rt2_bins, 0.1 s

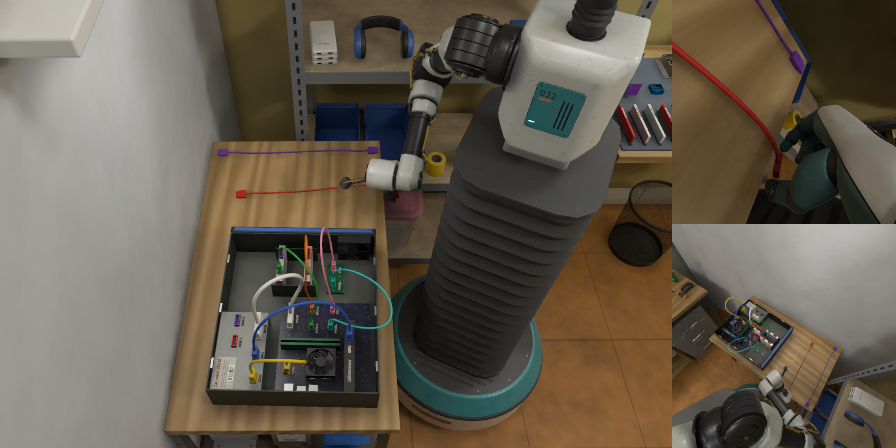R -24 -324 -11, -14 28 -95, -90 -43 0, 22, tips 15 21 124, 16 72 125, 6 43 74, -10 40 66, -22 39 59. Base. Camera 958 -15 1215, -53 -26 -81, -44 90 0

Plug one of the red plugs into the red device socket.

0 128 128 127 128 128 128 200 128 130 128 128 128 128 128 128 128 128 128 128 128 128 128 128 128 128
